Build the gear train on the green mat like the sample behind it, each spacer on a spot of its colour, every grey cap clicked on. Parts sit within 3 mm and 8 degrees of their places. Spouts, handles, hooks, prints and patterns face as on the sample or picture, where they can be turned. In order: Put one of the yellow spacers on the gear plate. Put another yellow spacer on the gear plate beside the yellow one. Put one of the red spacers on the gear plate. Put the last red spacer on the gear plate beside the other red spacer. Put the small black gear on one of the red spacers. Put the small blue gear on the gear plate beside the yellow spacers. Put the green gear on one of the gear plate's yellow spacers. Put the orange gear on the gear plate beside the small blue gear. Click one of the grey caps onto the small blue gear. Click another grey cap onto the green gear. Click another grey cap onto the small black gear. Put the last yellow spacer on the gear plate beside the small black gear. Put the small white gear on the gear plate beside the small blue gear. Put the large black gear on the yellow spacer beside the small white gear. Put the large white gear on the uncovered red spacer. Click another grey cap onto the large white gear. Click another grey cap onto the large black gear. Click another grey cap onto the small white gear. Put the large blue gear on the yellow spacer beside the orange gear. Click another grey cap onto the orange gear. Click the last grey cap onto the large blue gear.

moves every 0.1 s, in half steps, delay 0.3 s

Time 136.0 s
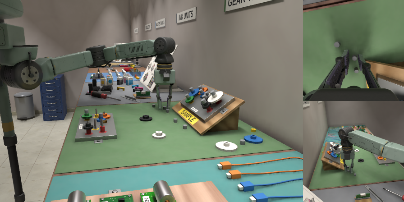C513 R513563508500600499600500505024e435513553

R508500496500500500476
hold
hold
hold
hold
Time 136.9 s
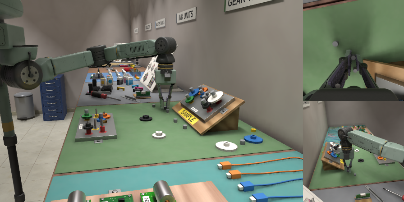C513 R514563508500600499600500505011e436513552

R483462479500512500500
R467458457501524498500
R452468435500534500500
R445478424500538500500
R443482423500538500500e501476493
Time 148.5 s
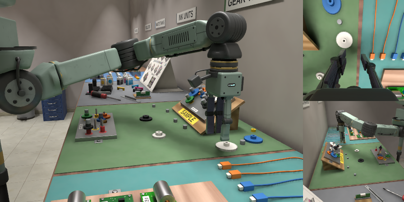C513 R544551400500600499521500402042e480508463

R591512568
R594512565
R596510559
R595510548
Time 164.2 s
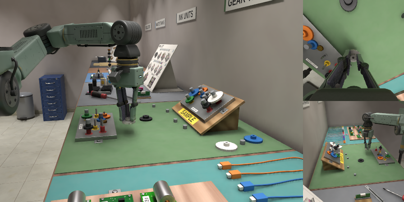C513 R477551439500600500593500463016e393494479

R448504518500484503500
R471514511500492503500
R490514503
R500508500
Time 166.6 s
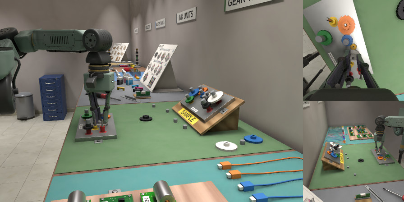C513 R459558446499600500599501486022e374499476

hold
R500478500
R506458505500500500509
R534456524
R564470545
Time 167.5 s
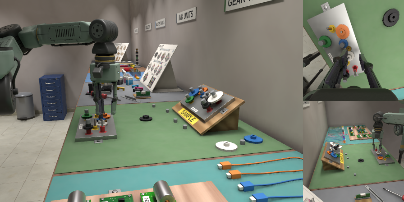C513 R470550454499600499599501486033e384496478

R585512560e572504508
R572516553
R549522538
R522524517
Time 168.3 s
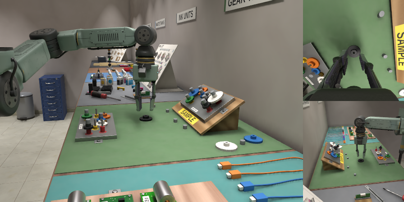C513 R495555472499600499599501486033e406499482

hold
R500516500
R502532501500500500495
R502534501
R500524500
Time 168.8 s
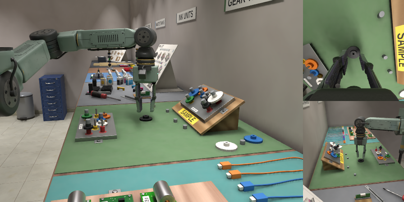C513 R495556472499600500599501486033e405500482

R498514499
hold
hold
R500500500500500500471
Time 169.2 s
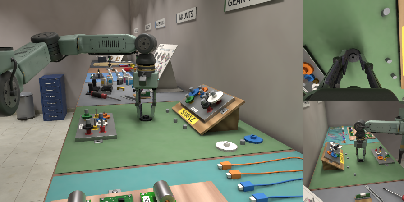C513 R495562472499600499599501486033e405502482

hold
hold
hold
hold
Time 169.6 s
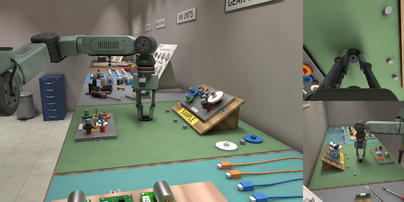C513 R495562472499600499599501486022e405502482

hold
hold
hold
R486492489
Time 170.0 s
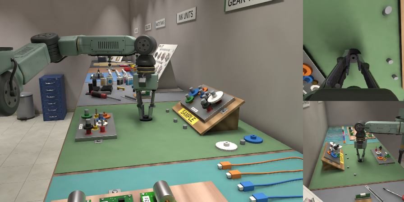C513 R495562472499600499599501486018e405502482

R468484473
R449472455
R434466441
R426462435
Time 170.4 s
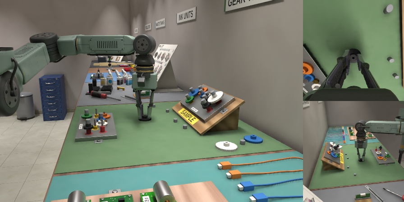C513 R492560469500600500599500486018e402501482

R423462433
R425462434
R423462436
R423464436
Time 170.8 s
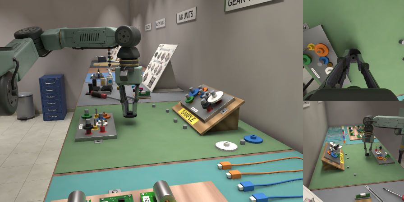C513 R475552455500600500599500486018e390496480

R426468435e444482477
R442484448e456490481
R457500461e469500488
R476512479e482506497
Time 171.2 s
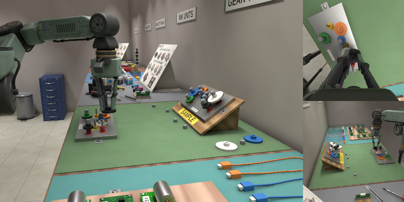C513 R461545443500600500599500486018e377493475

R492512494
R500510500
hold
hold
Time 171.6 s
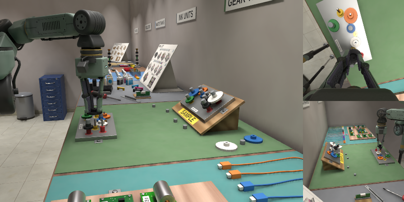C513 R455546438499600500599501486018e373493474

hold
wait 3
R500514500
R498526499
R498534499
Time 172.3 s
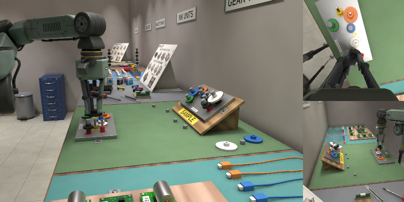C513 R456547438499600499599501486018e373493474

R500532500
R500530500
R500524500
hold
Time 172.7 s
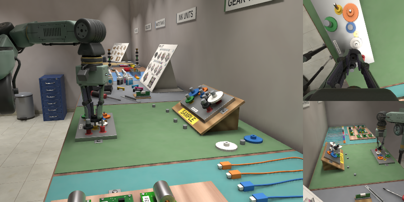C513 R455554438499600500599501486018e373496475

R500504500
hold
hold
R500500500500500500510
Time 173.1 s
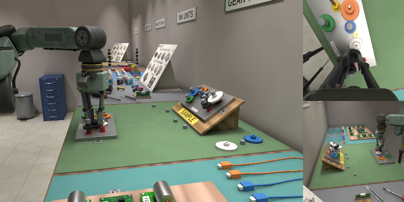C513 R455556438499600499599501486018e373497475

R500500500500500500508
hold
hold
hold
hold
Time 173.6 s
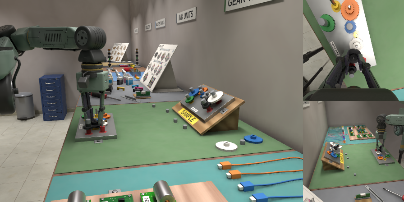C513 R455556438499600499599501486026e373497475

R500480500
R506458499500502500500
R532450492500508500500
R563456480500514500500
R589476473500520500500e618496528
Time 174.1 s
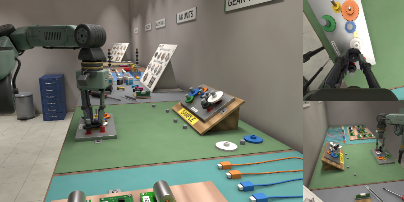C513 R456552438500600500599500486026e373496475

R602494470500524500500e635512528
R606506468500526500500
R604506469500524500500
R604506469500526497500
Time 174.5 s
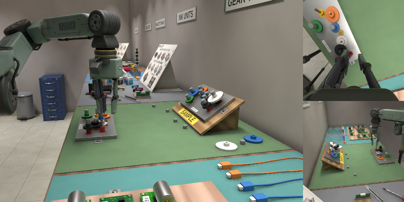C513 R472546433499600499596501472026e395494479

R606508468500526497500
R606508468500526497500
R607506469500524497500
R606506471500524497500
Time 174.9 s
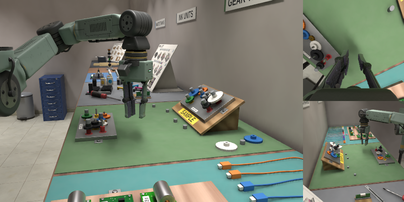C513 R494548427499600499590501455026e420494478

R607506469500526497500
R607508469501526498500
R607508469501526498500
R607508469500526497500
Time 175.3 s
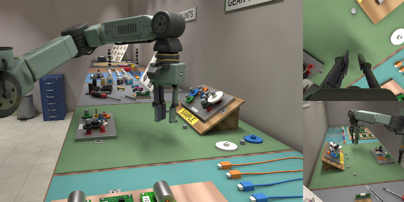C513 R516549419499600499580501440026e443496471

R603508471500524497500
R599512473500522497500
R587516476500520497500
R557522486500514497500
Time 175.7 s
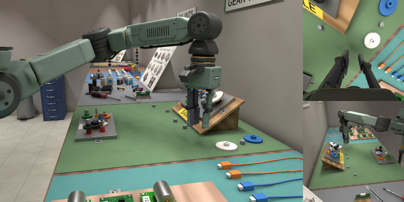C513 R538550413498600499568501426026e462500459

R528524496
R509516502
hold
R500500500501500498500
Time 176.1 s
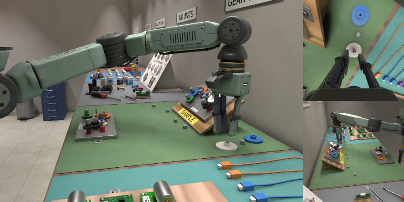C513 R550554409498600499560500420026e471504450

hold
hold
hold
R500516503
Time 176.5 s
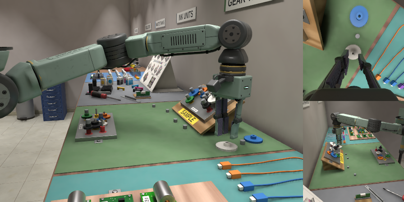C513 R551555409499600499560500420026e471504450

R500532503500500500494
R502536501
R501526498
R498512499
hold
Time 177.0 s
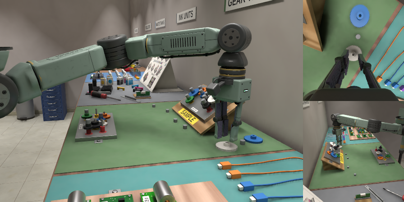C513 R551560409499600499560500420020e471506451

hold
R501500498500500500479
hold
R500500500
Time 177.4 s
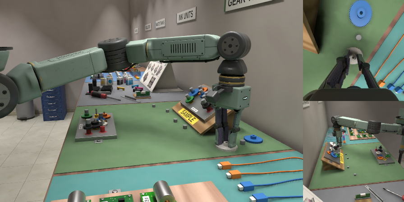C513 R551562409499600499560500420020e471507451

hold
hold
hold
hold
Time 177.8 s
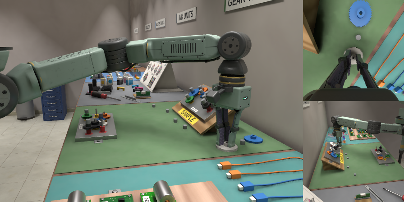C513 R551562409499600499560500420013e471507451

hold
R490480503
R475462506
R443458514
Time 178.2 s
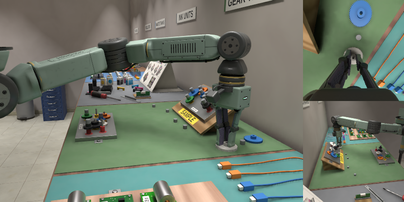C513 R551562409499600499560500420013e471507451

R412468523
R395476528
R388478527e412476561
R389480526e411478553
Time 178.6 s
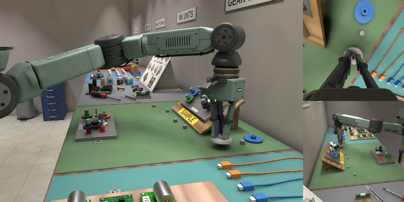C513 R543555411500600500560500420013e463502459

R391480527
R392480528
R391480527
R389480526
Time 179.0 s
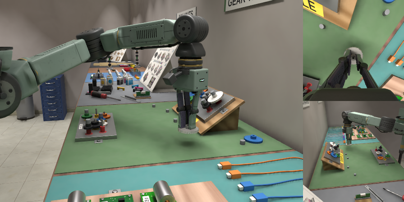C513 R517550418500600500560500420013e444498471

R389480526
R391482527
R391482527
R388480527e386508513
